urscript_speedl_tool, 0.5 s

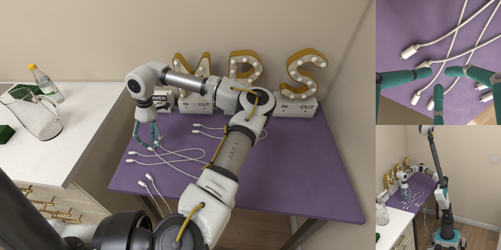R -234 627 507, -13 99 -9, -8 -11 -99, 22, tips 0 -17 199, 15 9 200, -15 9 200. Base. Camera 696, -9 72 69, 99 13 0

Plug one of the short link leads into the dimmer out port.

speedl(in_tool([-0.002, -0.027, -0.005, 0.14, 0.19, -0.09]), a=5)
rq_move(223)
set_thumb([0.000, 0.000, 0.000])
set_index([0.000, 0.000, 0.000])
set_middle([0.000, 0.000, 0.000])
set_base([0.000, 0.000, 0.000])
